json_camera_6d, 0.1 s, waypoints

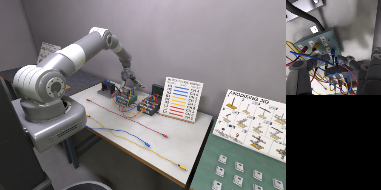R -108 -36 1261, 10 93 36, 82 -29 49, 20, tips 0 -22 158, 30 121 160, 0 21 160, -30 122 160. Camera 667, 4 -87 -49
{"arm": {"position": [-0.108, -0.036, 1.261], "rotation": [-0.561, -0.249, 0.789, 0.821, -0.285, 0.494], "gripper": 0.020, "thumb": [0.000, -0.022, 0.158], "index": [0.030, 0.121, 0.160], "middle": [0.000, 0.021, 0.160], "ring": [-0.030, 0.122, 0.160]}}

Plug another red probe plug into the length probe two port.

{"arm": {"position": [-0.112, -0.081, 1.232], "rotation": [-0.453, -0.267, 0.851, 0.887, -0.226, 0.402], "gripper": 0.022, "thumb": [0.000, -0.024, 0.158], "index": [0.030, 0.125, 0.157], "middle": [0.000, 0.023, 0.160], "ring": [-0.030, 0.124, 0.157]}}
